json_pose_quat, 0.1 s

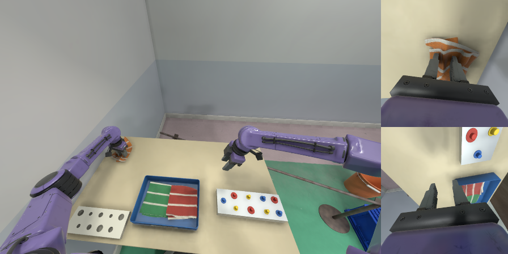R 460 -149 978, 1 25 -97, -100 3 0, 39. L 588 480 818, 2 7 -100, 18 98 7, 30. Base. Head 3 44. Camera 131 4 1536, 72 4 -69, 5 -100 0
{"right": {"position": [0.460, -0.149, 0.978], "rotation": [0.093, -0.689, 0.713, 0.088], "gripper": 0.039}, "left": {"position": [0.588, 0.480, 0.818], "rotation": [0.004, 0.092, 0.995, 0.037], "gripper": 0.030}, "base": [0.000, 0.000, 0.000], "head": [0.053, 0.769]}

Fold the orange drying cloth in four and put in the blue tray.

{"right": {"position": [0.461, -0.149, 0.978]}, "left": {"position": [0.588, 0.480, 0.815], "rotation": [0.002, 0.093, 0.995, 0.035], "gripper": 0.029}, "base": [0.000, 0.000, -0.001]}
